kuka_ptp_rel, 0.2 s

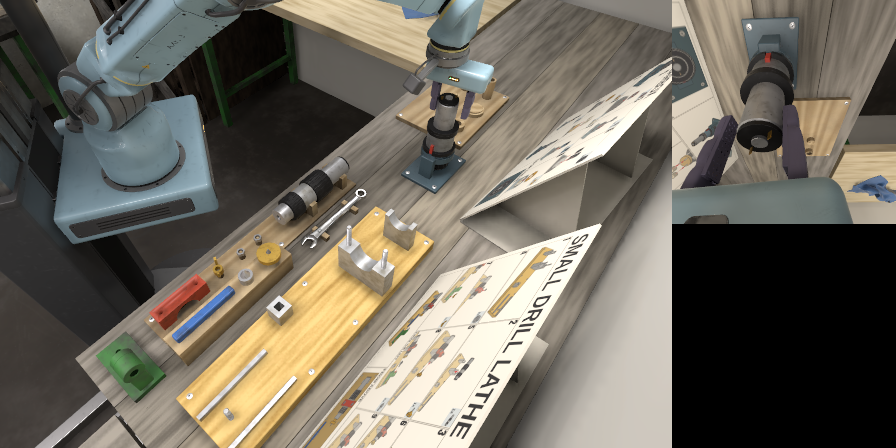R joints 44 49 49 83 163 -78 171, 620 -163 158, 0 0 -100, -68 73 0, 47. Torso joints 496. Base. Camera 254 -739 636, 17 60 -78, 95 -30 -2

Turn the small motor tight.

PTP_REL {A1 0.05, A2 -0.06, A3 0.14, A4 0.02, A5 0.05, A6 -0.14, A7 -0.27}
